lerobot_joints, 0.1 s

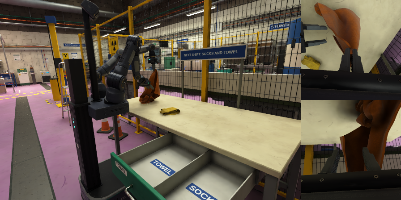R joints -33 43 -6 119 -130 35 139, 520 -17 983, 76 10 -64, -13 99 0, 50. L joints -18 58 15 31 -27 97 -51, 622 41 1153, 2 -9 -100, 97 26 0, 3. Torso joints 568. Base. Camera -467 -1253 1249, 60 76 -24, 78 -63 -5
{"right_j1.pos": -33.3, "right_j2.pos": 42.9, "right_j3.pos": -5.8, "right_j4.pos": 119.1, "right_j5.pos": -130.1, "right_j6.pos": 34.8, "right_j7.pos": 139.2, "right_grip.pos": 45, "left_j1.pos": -17.9, "left_j2.pos": 57.6, "left_j3.pos": 14.7, "left_j4.pos": 30.9, "left_j5.pos": -26.7, "left_j6.pos": 97.3, "left_j7.pos": -51.3, "left_grip.pos": 3, "t1.pos": 567.7, "forward.pos": 0.0, "left.pos": 0.0, "turn_left.pos": 0.0}

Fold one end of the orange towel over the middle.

{"right_j1.pos": -33.3, "right_j2.pos": 42.9, "right_j3.pos": -5.8, "right_j4.pos": 119.1, "right_j5.pos": -130.1, "right_j6.pos": 34.8, "right_j7.pos": 139.3, "right_grip.pos": 45, "left_j1.pos": -17.9, "left_j2.pos": 57.6, "left_j3.pos": 14.7, "left_j4.pos": 30.9, "left_j5.pos": -26.7, "left_j6.pos": 97.3, "left_j7.pos": -51.4, "left_grip.pos": 0, "t1.pos": 567.7, "forward.pos": 0.0, "left.pos": -0.1, "turn_left.pos": 0.0}
